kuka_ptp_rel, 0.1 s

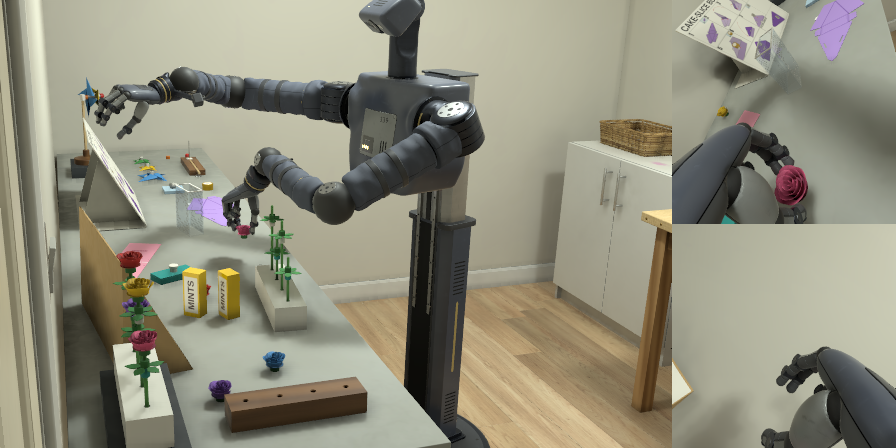R joints 90 61 -78 103 38 -44 42, 686 -280 384, 64 -6 -77, 75 28 61, 50, tips 15 14 124, 24 79 126, 6 79 125, -10 40 66, -22 39 60. L joints 62 -10 -87 90 46 -64 27, 352 -264 91, 0 0 -100, -30 95 0, 40, tips 15 -15 124, 24 -70 125, 6 -70 125, -10 -40 64, -22 -40 57. Torso joints 707. Base. Camera 1362 1549 732, -56 -77 -29, -81 58 2

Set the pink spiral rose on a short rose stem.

R: PTP_REL {A1 -0.03, A2 0.05, A3 0.00, A4 0.06, A5 -0.06, A6 0.01, A7 0.05}
R: GRIP(49.6)
L: PTP_REL {A1 3.38, A2 2.42, A3 -0.04, A4 1.79, A5 2.57, A6 0.31, A7 1.63}
L: GRIP(25.2)
